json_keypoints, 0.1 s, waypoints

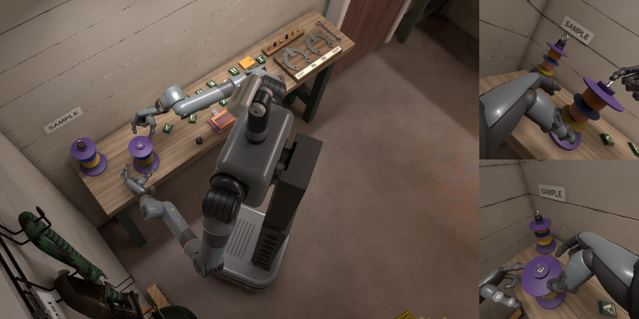R 538 -53 200, -5 62 -78, 99 -4 -10, 33, tips 17 13 124, 27 79 125, 6 44 73, -13 40 65. L 514 69 90, 23 -91 -34, -97 -24 0, 93, tips 17 8 123, 29 -101 125, 6 -102 125, -13 -40 67. Base. Camera -88 600 1685, 13 -42 -90, -93 -37 4
{"right": {"points": [543.6, -127.9, 293.2, 511.8, -51.8, 202.1, 564.2, -54.2, 197.1], "thumb": [16.9, 12.6, 123.9], "index": [26.5, 79.4, 125.0], "middle": [5.6, 44.0, 73.0], "ring": [-13.1, 40.1, 65.3]}, "left": {"points": [486.3, 177.9, 130.5, 458.9, 54.7, 89.4, 568.9, 82.3, 89.8], "thumb": [17.0, 8.3, 123.3], "index": [28.6, -101.1, 125.1], "middle": [5.6, -102.2, 125.0], "ring": [-13.1, -40.3, 66.8]}, "base": [0.0, 0.0, 0.000]}

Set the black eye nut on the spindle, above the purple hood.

{"right": {"points": [545.6, -146.7, 299.1, 513.9, -70.6, 208.1, 565.8, -72.9, 203.1], "thumb": [16.7, 12.5, 123.9], "index": [26.9, 79.0, 124.9], "middle": [5.6, 44.3, 75.2], "ring": [-13.2, 40.4, 66.8]}, "left": {"points": [486.3, 177.0, 131.0, 459.0, 54.0, 89.4, 569.1, 81.8, 89.8], "thumb": [17.0, 7.5, 123.5], "middle": [5.6, -101.4, 125.0], "ring": [-13.2, -40.3, 66.5]}}
